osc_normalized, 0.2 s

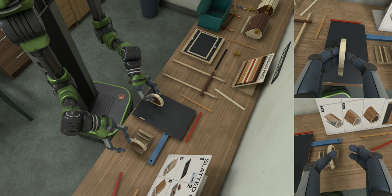R 480 -433 928, 71 -23 -66, -30 -95 0, 30, tips 0 -24 146, 12 23 147, -12 23 147. L 532 -159 895, 69 -18 -70, -25 -97 0, 7, tips 0 11 145, 12 -14 146, -12 -13 146. Camera 688 -661 1776, -18 48 -86, 96 28 -5

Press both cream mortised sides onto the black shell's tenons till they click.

[-0.017, 0.131, -0.037, 0.016, 0.036, 0.031, 0.52, 0.000, 0.000, 0.000, 0.000, 0.000, 0.000, 0.000, 0.000, 0.000, 0.008, 0.204, -0.019, 0.000, 0.000, 0.000, 1.00, 0.000, 0.000, 0.000, 0.000, 0.000, 0.000, 0.000, 0.000, 0.000]
